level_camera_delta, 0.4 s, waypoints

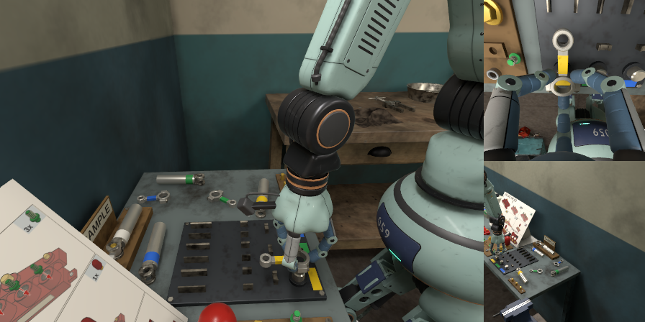R 94 363 311, 0 100 -1, 45 1 89, 28, tips 0 -21 146, 15 9 146, -24 13 146. Base. Camera 432, 0 48 88, 100 1 0

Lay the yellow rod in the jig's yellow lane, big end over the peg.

R502514496500505499485t500512495i483492491m519491491
